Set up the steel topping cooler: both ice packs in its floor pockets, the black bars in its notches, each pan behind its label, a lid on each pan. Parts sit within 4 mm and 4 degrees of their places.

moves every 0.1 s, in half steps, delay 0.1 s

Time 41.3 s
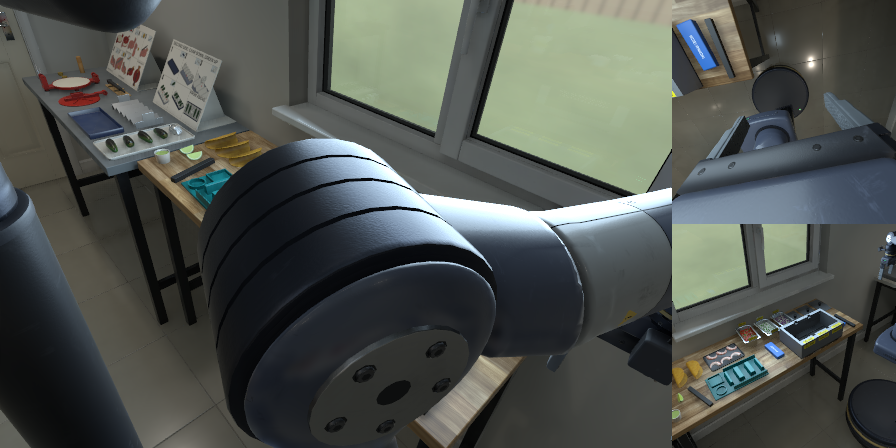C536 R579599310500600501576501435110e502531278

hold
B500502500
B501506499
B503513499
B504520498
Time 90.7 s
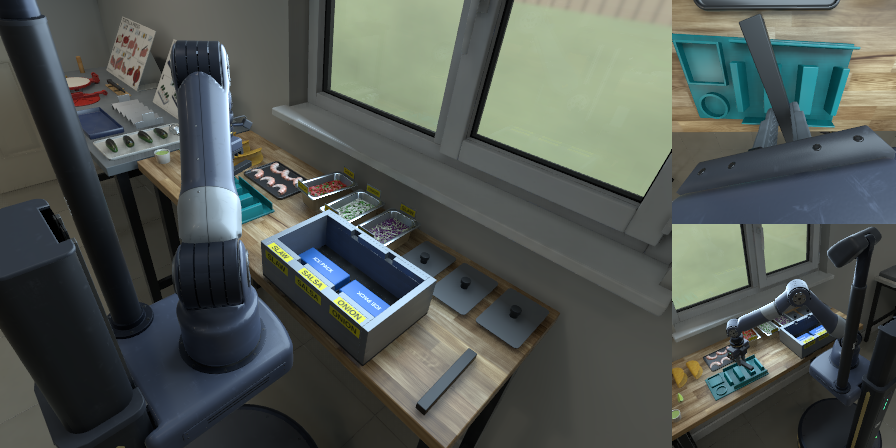C536 R429654509500600500586500449020e443556438

B500452499
B500458500
B500469500
B500479500
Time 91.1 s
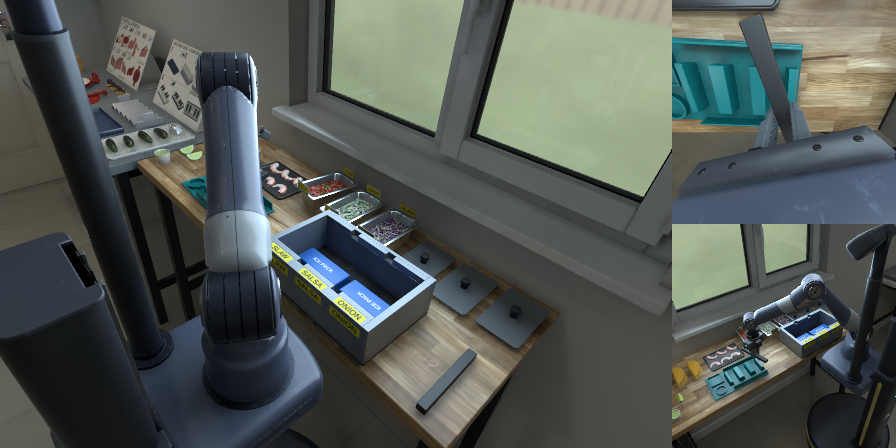C536 R443654494500600500586500449020e458557422

B500489500
hold
hold
hold
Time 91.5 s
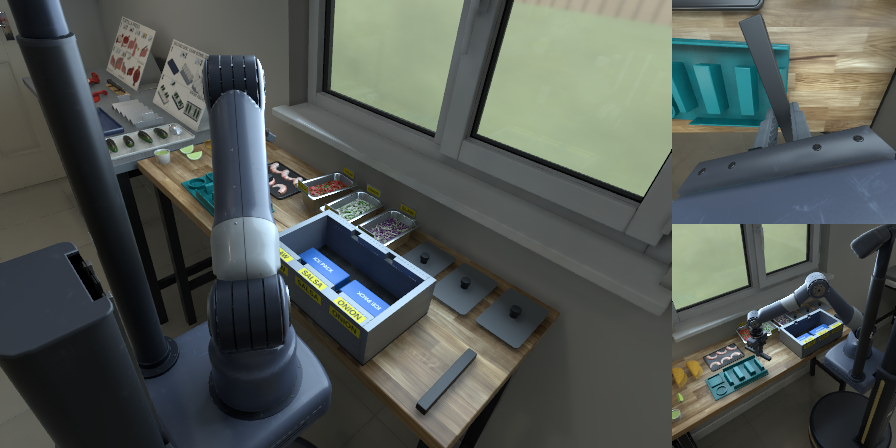C536 R446654491500600500586500449020e462557418

hold
R503494495
R508478489500502500500
R520460476
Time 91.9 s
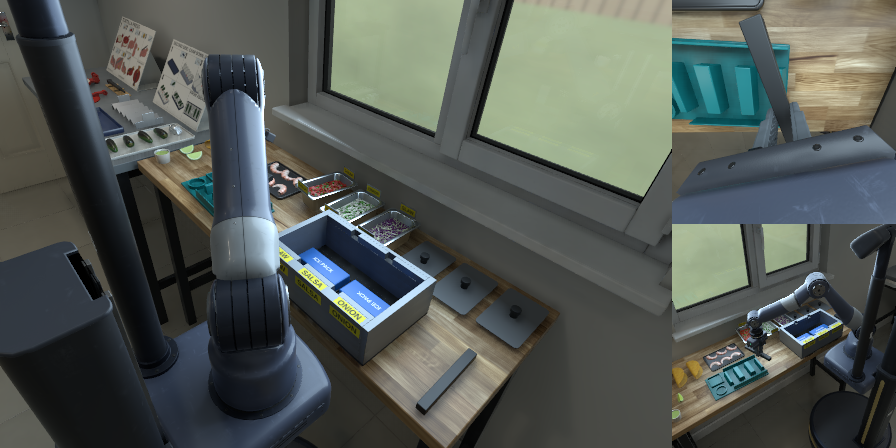C536 R446653491500600500586500449020e462556418

R545458450500506500500
R565468427500510500500
R577480415500512500500
R579488412498512500500
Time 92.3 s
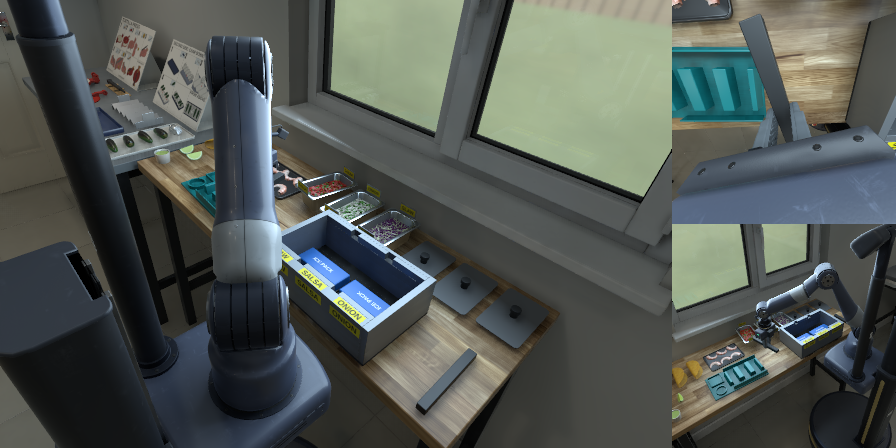C536 R457646479500600501583501444020e467547408

R579492412498512500500
R581492410500512498500
R579492410500510498500
R581492410500512500500
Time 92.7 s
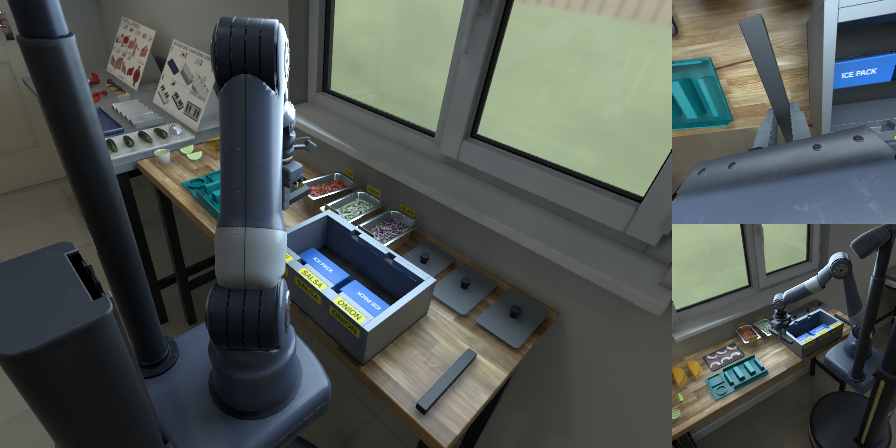C536 R475644460500600500577500437020e474538393

R583494410498512500500
R583494410498512498500
R579496414500512498500
R572502421500510500500
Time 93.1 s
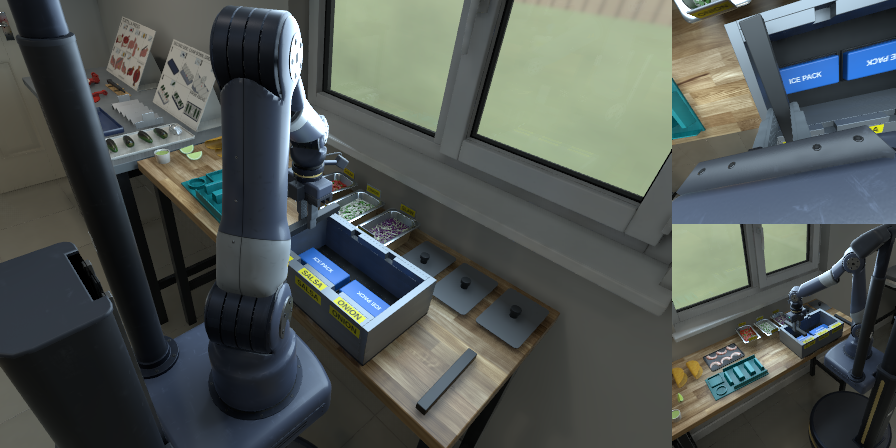C536 R493643441500600500571500430020e479533378

R553510441498508500500
R531516465
R514512486500502498500
R505504495
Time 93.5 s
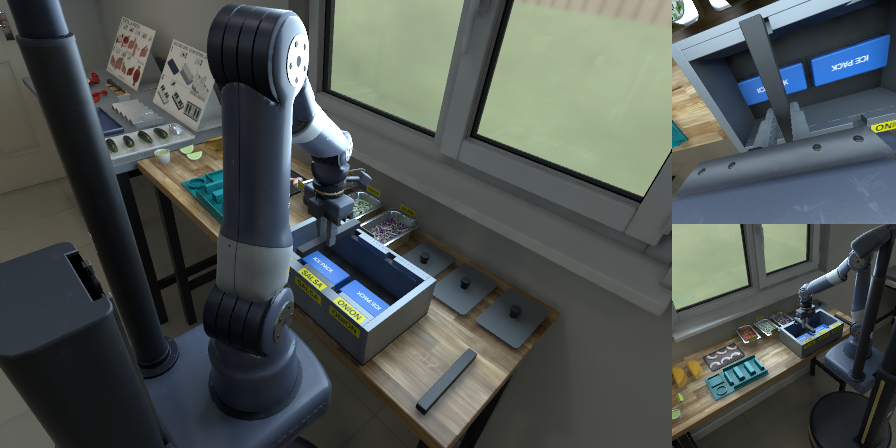C536 R503646430500600500568500427020e481532371

hold
hold
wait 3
R502510502
R502522502500500502500
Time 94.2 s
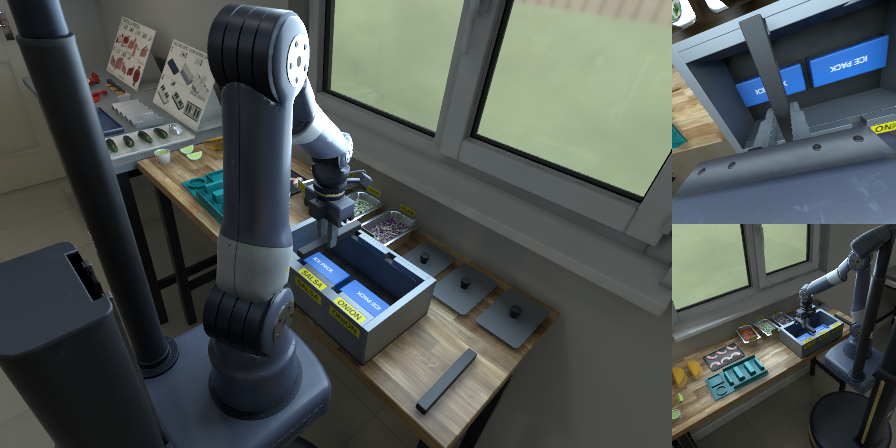C536 R503647430500600500568500426020e481532371

R500526502
R500524500
R500522498
R500522498
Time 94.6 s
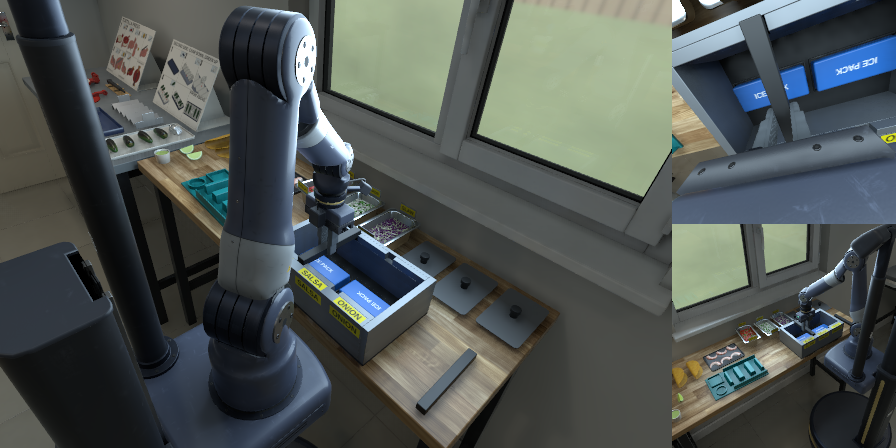C536 R503652431499600500568501426020e483533376

hold
R502502498
hold
hold
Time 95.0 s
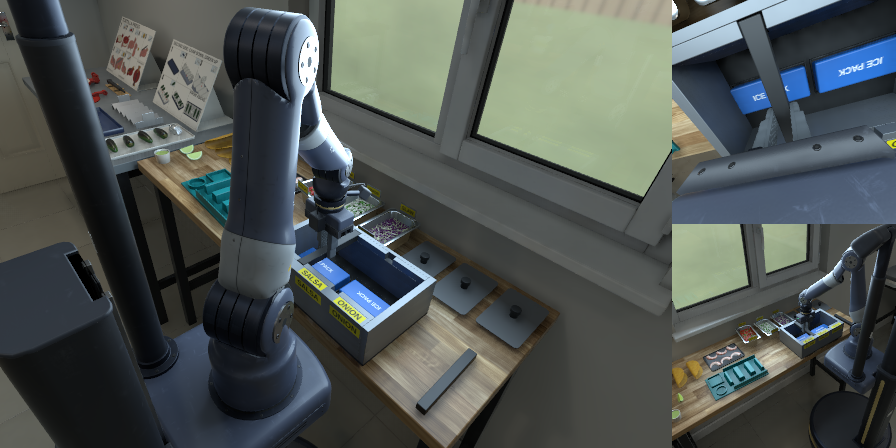C536 R503654431499600500567501426020e484534378

hold
R500502498500500500513
hold
hold
hold
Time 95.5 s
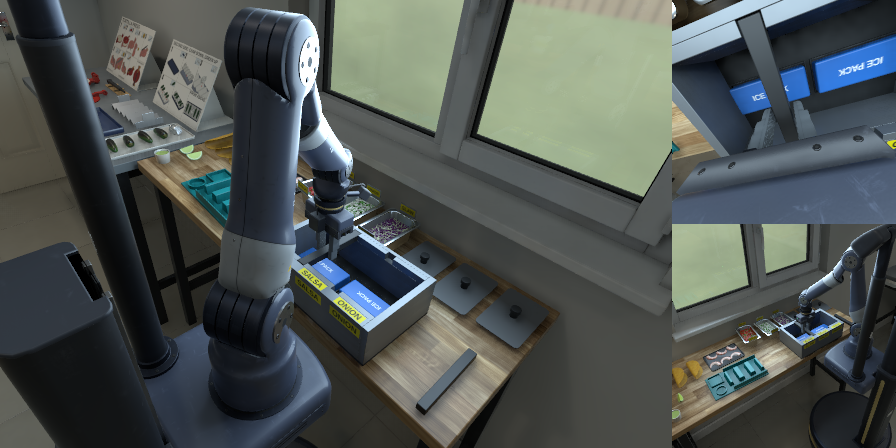C536 R503655431499600500567501426033e484534378

hold
hold
R504474497
R509450491500500500513
R532452462
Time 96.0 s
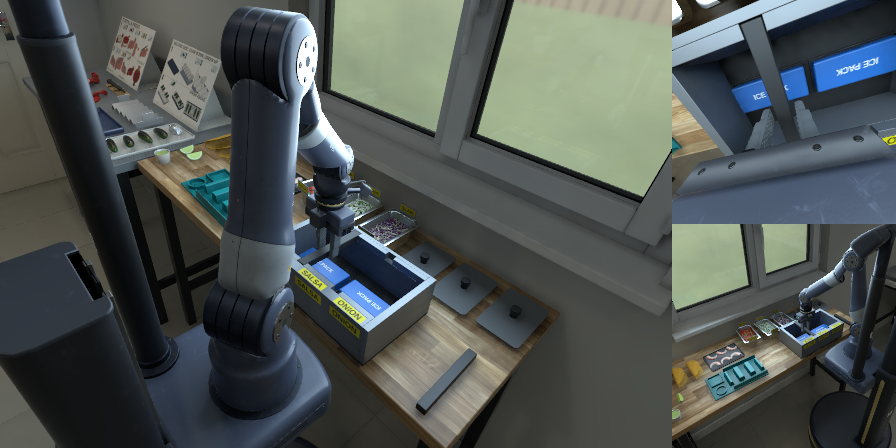C536 R504651431499600500567501426033e483533376

R558464434500498500500
R575480415
R578494408
R578500408
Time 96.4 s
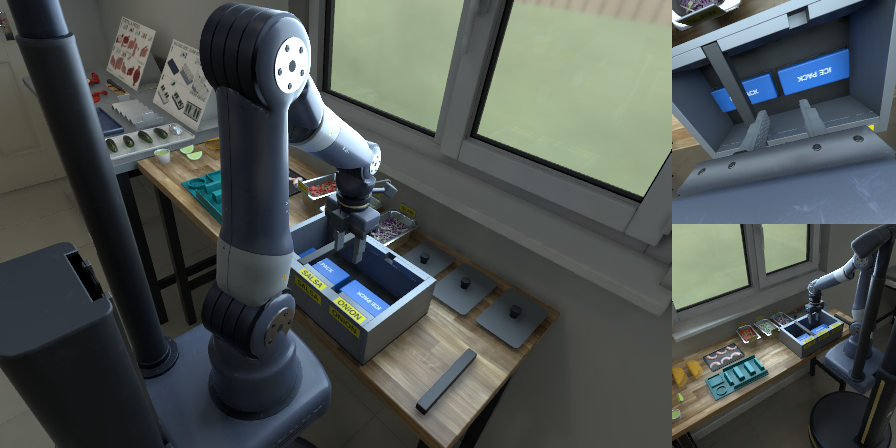C536 R517645416499600501568501427046e481531365

R580500408
R580502408498498498500
R580502408
R579500410
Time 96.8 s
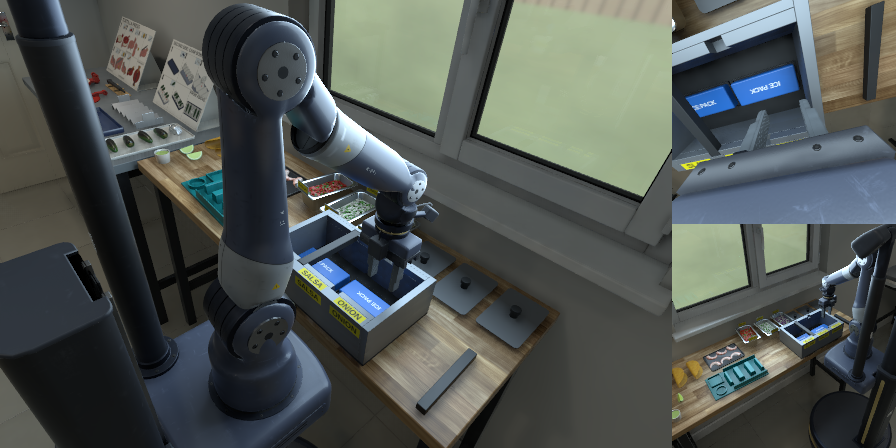C536 R534645397499600501569501427046e482531361

R581500410
R581502410
R580504408498498498500
R573514415
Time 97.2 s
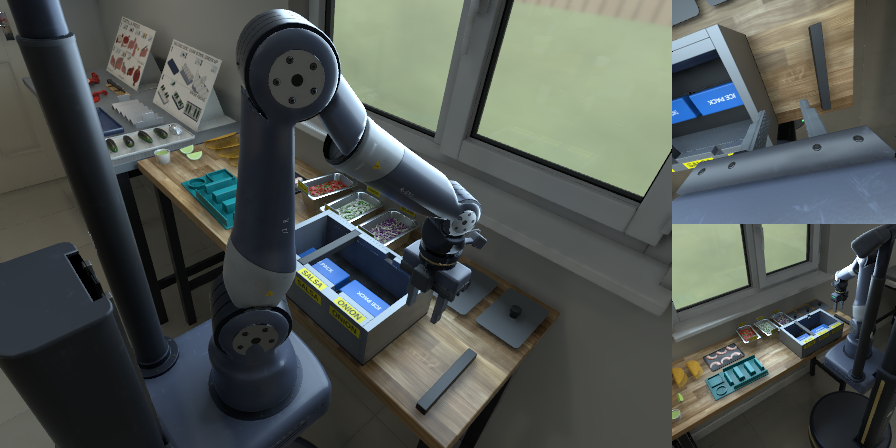C536 R552645378499600501569501428046e489532360

R565526427
R545534450
R522536474
R509524491
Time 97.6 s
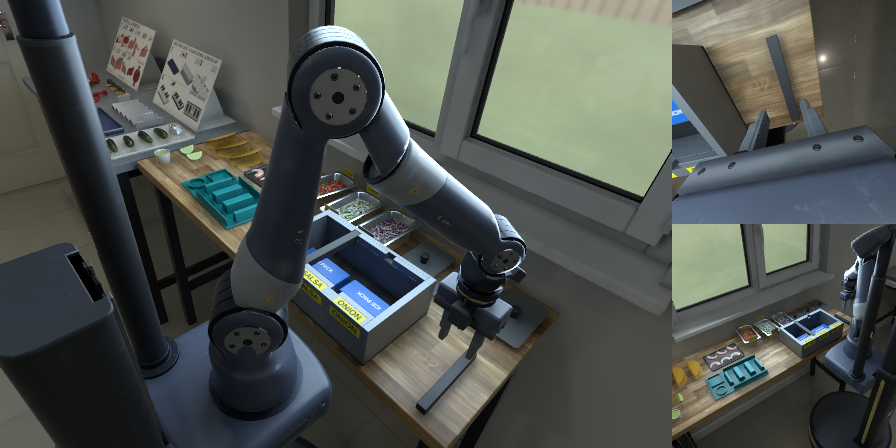C536 R564650364500600500569501428046e502534358

hold
hold
hold
hold
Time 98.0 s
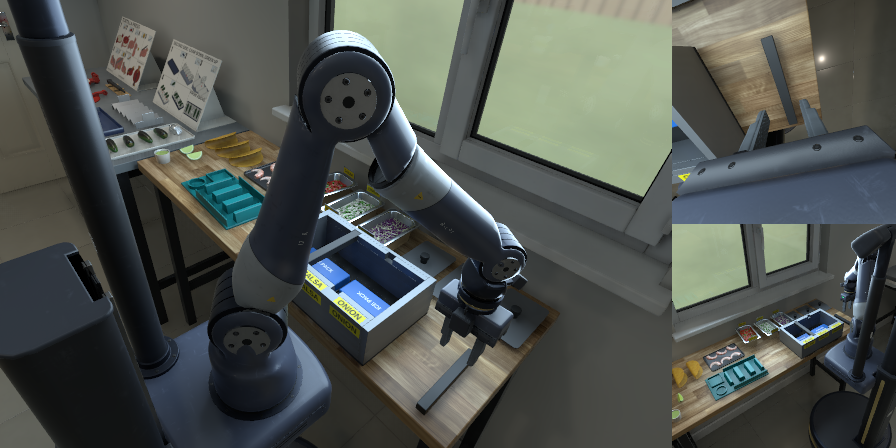C536 R564653364500600500569500428046e504535358

hold
hold
hold
R498500500
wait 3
R498522498500500500493
R496548499
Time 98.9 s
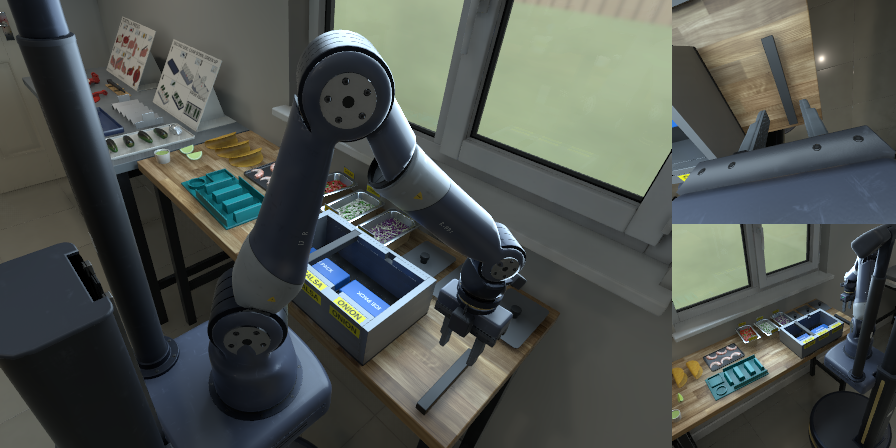C536 R564653364500600500569500428045e504535358

R495568497
R493574497
R496568499
R498554498
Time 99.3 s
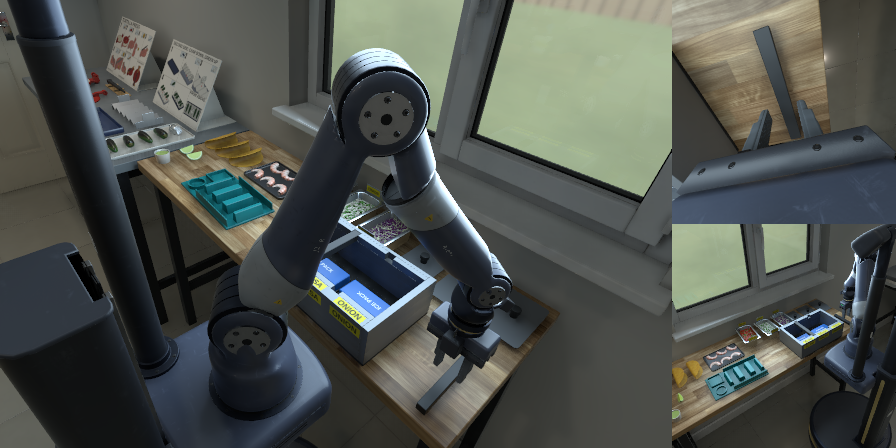C536 R563668363500600500569500428039e514539359

R498540500
R498528500
R498516500
hold
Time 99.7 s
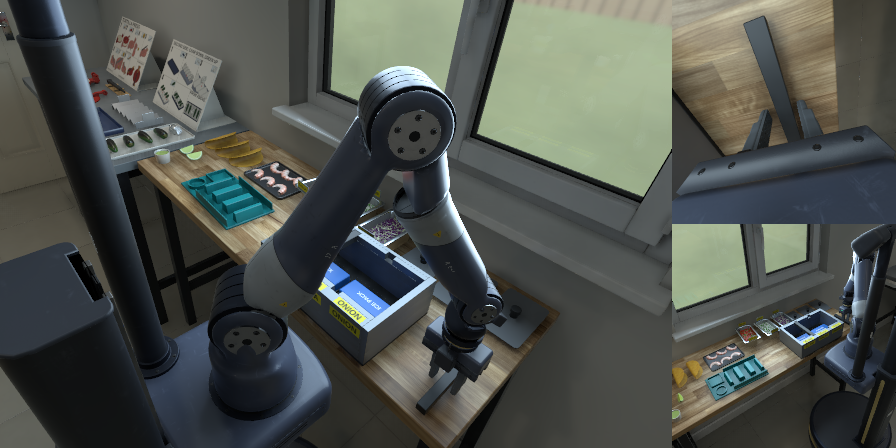C536 R563676363500600500569500428039e522544359

hold
R500498500500500500461
hold
hold
hold
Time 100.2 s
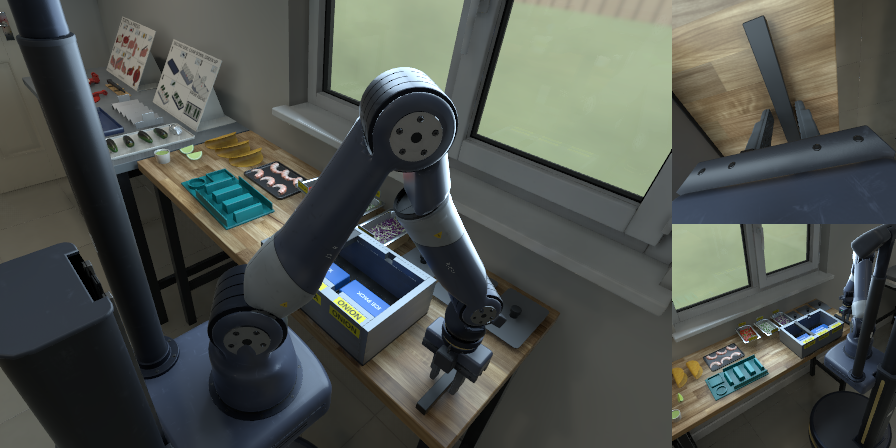C536 R563676363500600500569500428029e523544359

hold
hold
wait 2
R500476498
R498448500
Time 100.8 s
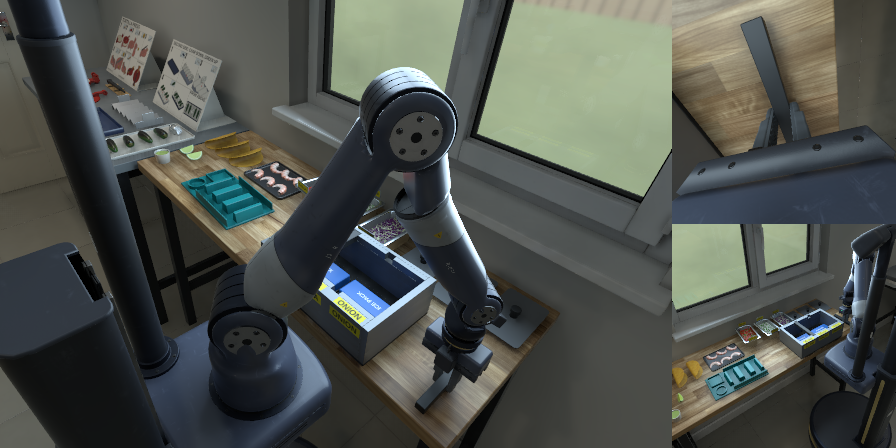C536 R563676363500600500569500428020e523544359

R491420508
R483404519
R467406536
R454420552
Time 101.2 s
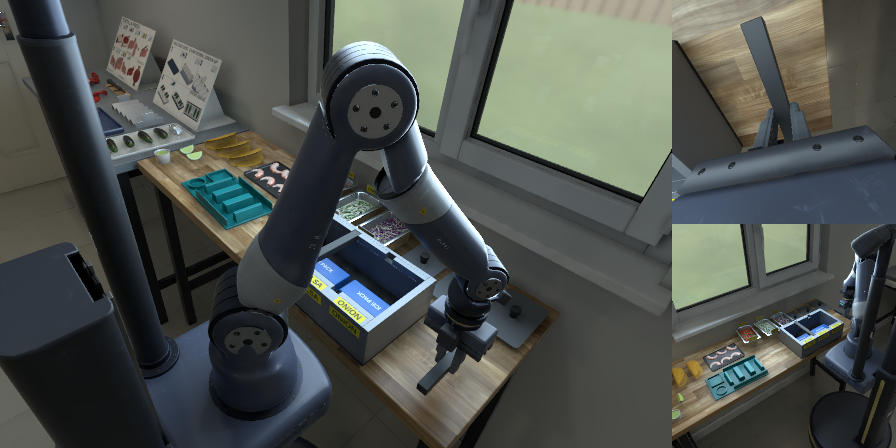C536 R561661365500600500569500428020e508537359

R440438566
R431454576502502502500
R428468583
R426478583
